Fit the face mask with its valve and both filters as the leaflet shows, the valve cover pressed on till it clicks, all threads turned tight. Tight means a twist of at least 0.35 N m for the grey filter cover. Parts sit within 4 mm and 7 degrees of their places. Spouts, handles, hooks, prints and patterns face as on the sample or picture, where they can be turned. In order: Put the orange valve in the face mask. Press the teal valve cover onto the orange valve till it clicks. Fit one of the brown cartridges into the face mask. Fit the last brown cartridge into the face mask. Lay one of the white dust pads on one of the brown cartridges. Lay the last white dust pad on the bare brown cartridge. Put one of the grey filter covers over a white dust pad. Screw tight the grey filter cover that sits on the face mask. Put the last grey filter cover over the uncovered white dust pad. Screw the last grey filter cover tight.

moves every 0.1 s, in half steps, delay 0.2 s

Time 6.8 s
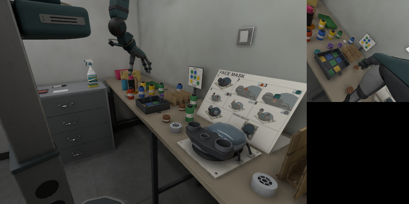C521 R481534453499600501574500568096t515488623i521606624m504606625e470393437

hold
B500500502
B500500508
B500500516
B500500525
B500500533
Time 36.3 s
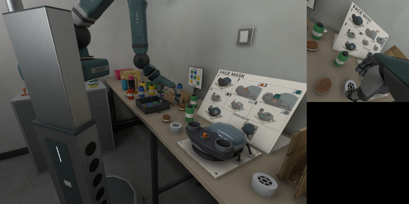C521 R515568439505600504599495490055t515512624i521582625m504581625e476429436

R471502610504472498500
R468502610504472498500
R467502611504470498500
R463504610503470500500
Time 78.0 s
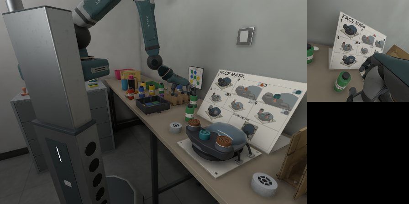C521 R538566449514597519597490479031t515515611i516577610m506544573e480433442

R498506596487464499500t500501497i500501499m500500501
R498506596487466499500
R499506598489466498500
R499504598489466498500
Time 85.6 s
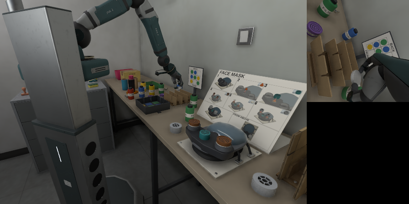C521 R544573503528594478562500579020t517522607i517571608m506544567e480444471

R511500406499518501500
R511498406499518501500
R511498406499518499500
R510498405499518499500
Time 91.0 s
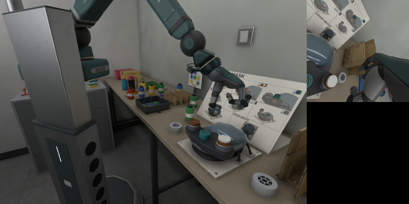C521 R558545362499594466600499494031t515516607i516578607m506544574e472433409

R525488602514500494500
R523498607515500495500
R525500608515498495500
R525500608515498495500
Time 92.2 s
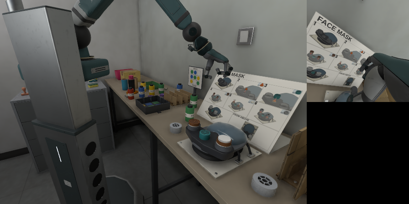C521 R573539428507600497600493494031t515516607i516578607m506544574e476429435

R523500610516500501500
R523500610516500501500
R525500608516500501500
R525502608516500501500
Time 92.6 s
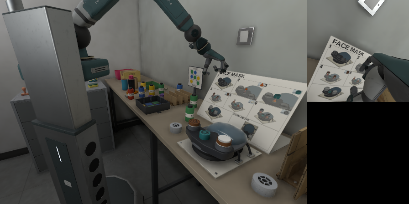C521 R579539452507599509600494493031t515516607i516578607m506544574e479433443

R525500608516502501500
R522500608516502504500
R523506607514502502500
R523516604514502502500
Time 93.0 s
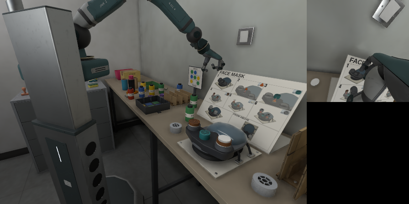C521 R584539475505598520600496492031t515516607i516578607m506544574e482438452

R520540590513502501500
R517566573510502501500
R510590545507502501500
R504604523
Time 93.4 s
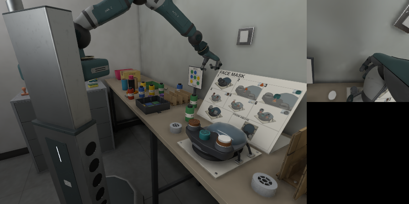C521 R589545496503596529600499490031t515516607i516578607m506544574e488450460

R500606506
R500604500
R500598500
R501592501
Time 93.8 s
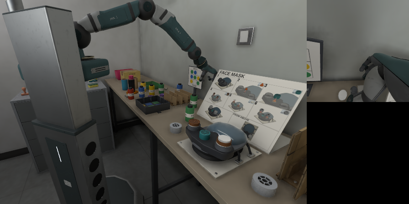C521 R590567500503595531599500490031t515516607i516578607m506544574e493466463

R506582503
R506572503
R506554503
R503536503
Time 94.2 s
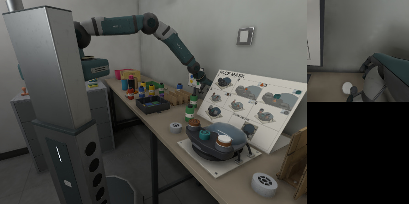C521 R590586501503595531599500490031t515516607i516578607m506544574e496482464

R501520501
R500506500500500500500
hold
hold
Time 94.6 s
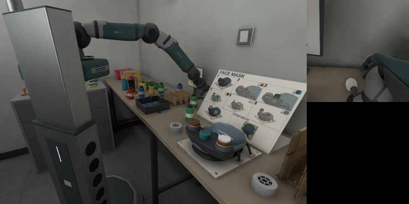C521 R591593501503595532600500490031t515516607i516578607m506544574e496487464

hold
R501518501497496500500
R503534503494494500500
R504542504496494499500
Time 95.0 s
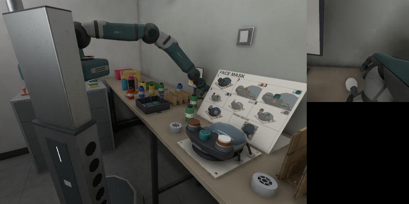C521 R591594501503595531600500491031t515516607i516578607m506544574e496489464

R504538504496496499500
R503530503
R501522501500500500500
R501516501
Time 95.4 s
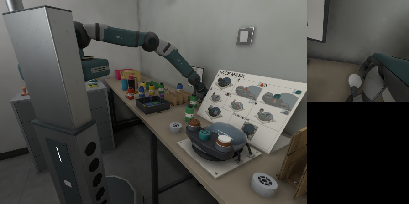C521 R592603502501596528600500495031t515516607i516578607m506544574e495499464

R501512501
R501508501
hold
Rt501500500
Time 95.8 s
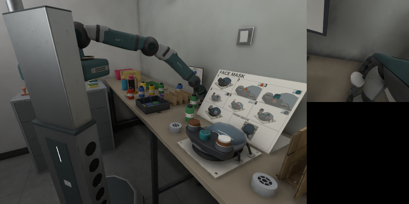C521 R592605502502596528600500494030t515516607i516578607m506544574e495503464

hold
Rt501504499i500495500
Rt501505499
hold
Rt500504500i500495500
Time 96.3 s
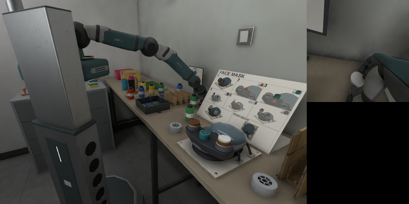C521 R592605502501596528600500494026t516518606i516575607m506544574e495503464

hold
Rt500501500i500498500
hold
Rt500502500i501498499m500500497
Ri500498499
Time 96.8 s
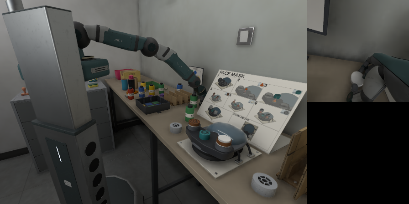C521 R592605502502596528600500494022t517520606i517572608m506544574e495503464

Rt500504499i501496499m500500497
Rm500500497
Rm500500497
Rt500502500m500500497
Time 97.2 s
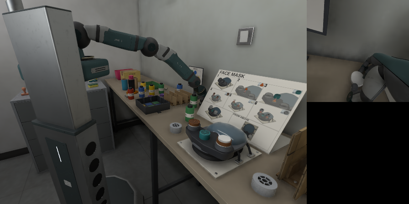C521 R592605502502596528600500494021t517521606i517571607m506544570e495503464

R500498500t500501500i500497500m500500497
R497482497m500500499
R496464496
R494448495m500500501
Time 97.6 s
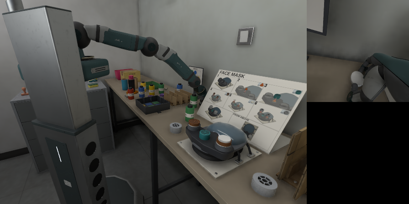C521 R592604502502596528600500494021t517522607i517571608m506544567e495501464

R491442495
R491436495
R493432493
R494424495
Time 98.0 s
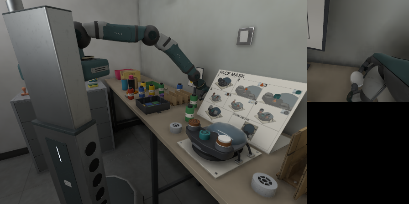C521 R591592501502596528600499494021t517521607i517571608m506544567e496485464

R493416496
R487410491
R474412481500502500500
R451434462500504500500
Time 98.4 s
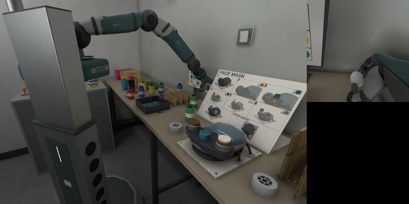C521 R589574499502596528600499494021t517521607i517571608m506544568e494468463

R430462446500506503500
R419484438500506503500t500502499i500497499
R414496436499506501500
R413500435500508500500t500503499i501496499m500500499
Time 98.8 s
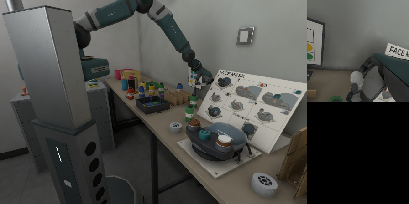C521 R575564489503596528599499490021t517522607i517571608m506544568e488449458

R414502434500508500500m500500498
R414502434499508501500
R414502434500510503500m500501498
R417502431500512503500i500496498
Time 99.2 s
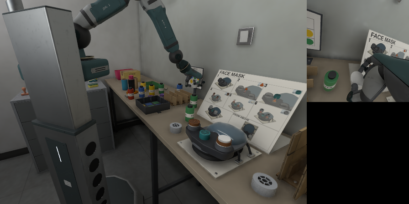C521 R557564475506596528599499484021t517522607i517571608m506544566e482438452

R420502428499512501500
R424502423499514501500
R428500419500516500500
R436500413500520500500
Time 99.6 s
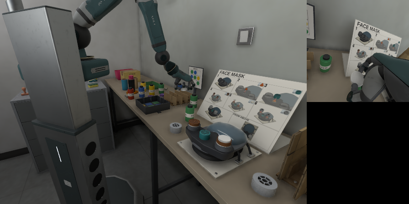C521 R539564459508596528597499475021t517522607i517571607m506545565e478431446

R445502407499522501500
R459502401499524501500
R472500395499526501500
R492500391499528501500
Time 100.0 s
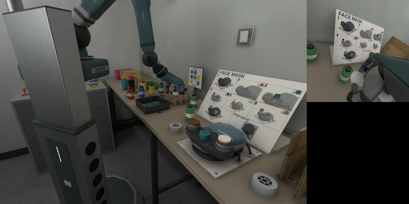C521 R527564440512596526592499460021t517522607i517571607m506545565e475429436

R509500391500526500500
R526502393500524500500
R539502394499522501500
R543502398499520501500
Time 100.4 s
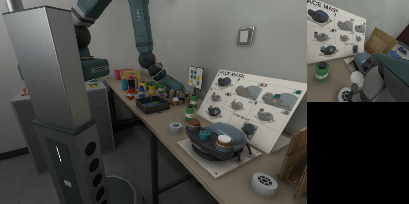C521 R529564418517596524582500443021t517522607i517571607m506545565e474429424

R543506401499518499500
R535518413499514499500
R529530428500512500500
R517534456
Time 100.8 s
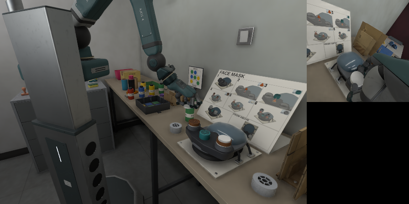C521 R538566398519596521574500433021t517522607i517571607m506545565e476434415

R506530479499502499500
R500516492i500497500
Rt500502499i500498500m500499501
R500500500500500500500m500499502
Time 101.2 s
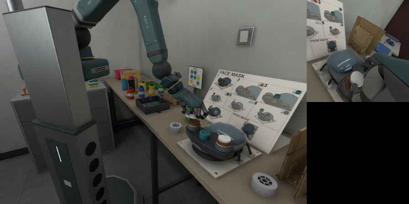C521 R540572392520596520572500430021t517522607i517571607m506545565e479440411

R500500500t500501499
Rm500500502
hold
R500502500
R503512503
R506522505500498500500
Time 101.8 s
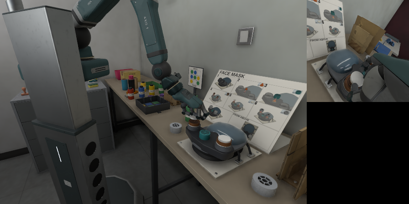C521 R540572392520596520572500430021t517522606i517572608m506544567e479440411

R504522507
R502516504
R499510501
hold
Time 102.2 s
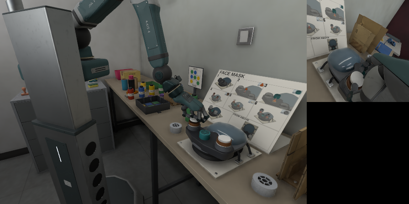C521 R541576393520596520572500431021t517522606i517572608m506544568e481444411

hold
R500500500i500498500
R500498500t500500501i500500501
R500496500t500498500i500502500
R500494500t498496500i499504499
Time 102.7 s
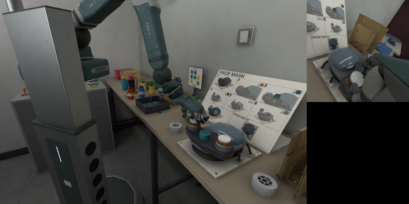C521 R541577393520596520572500431021t517522606i517572608m506544568e481444410

R500482500t498494501i499507499m500500502
R500468500t499495501i499505500m500500504
R497452497t500498500m500500505
R496442496500502500500
